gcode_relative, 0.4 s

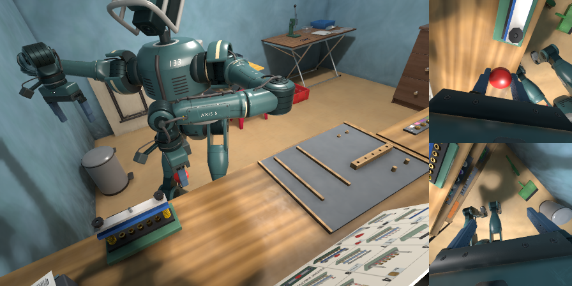R 330 -255 312, 0 0 -100, 0 -100 0, 110. L 446 141 181, -1 0 -100, -77 -64 1, 42. Base. Camera 842 384 623, -76 -24 -60, -20 97 -13

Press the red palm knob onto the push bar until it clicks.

T2 G91 G1 X52.5 Y-75.4 Z17.7 A0.0 B-0.2 C-0.4 S33.9
